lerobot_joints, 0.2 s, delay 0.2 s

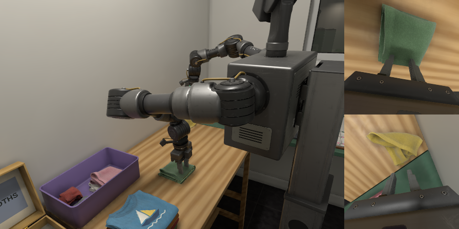R joints 105 34 -126 70 -63 14 -128, 650 -398 186, 13 -4 -99, 96 -24 14, 31. L joints 84 15 -116 120 -60 -21 16, 368 84 44, 1 -14 -99, 9 -99 14, 40. Torso joints 762. Base. Camera -161 784 662, 59 -71 -37, -78 -63 -4
{"right_j1.pos": 104.9, "right_j2.pos": 34.1, "right_j3.pos": -125.6, "right_j4.pos": 69.9, "right_j5.pos": -63.2, "right_j6.pos": 14.5, "right_j7.pos": -128.2, "right_grip.pos": 28, "left_j1.pos": 83.9, "left_j2.pos": 14.5, "left_j3.pos": -116.2, "left_j4.pos": 120.0, "left_j5.pos": -60.2, "left_j6.pos": -21.0, "left_j7.pos": 15.7, "left_grip.pos": 37, "t1.pos": 761.9, "forward.pos": 0.0, "left.pos": 0.0, "turn_left.pos": 0.0}

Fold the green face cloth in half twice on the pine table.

{"right_j1.pos": 104.9, "right_j2.pos": 34.1, "right_j3.pos": -125.6, "right_j4.pos": 69.9, "right_j5.pos": -63.2, "right_j6.pos": 14.5, "right_j7.pos": -128.2, "right_grip.pos": 28, "left_j1.pos": 81.6, "left_j2.pos": 15.0, "left_j3.pos": -117.1, "left_j4.pos": 118.6, "left_j5.pos": -59.2, "left_j6.pos": -22.8, "left_j7.pos": 13.5, "left_grip.pos": 37, "t1.pos": 761.9, "forward.pos": 0.0, "left.pos": 0.0, "turn_left.pos": 0.0}
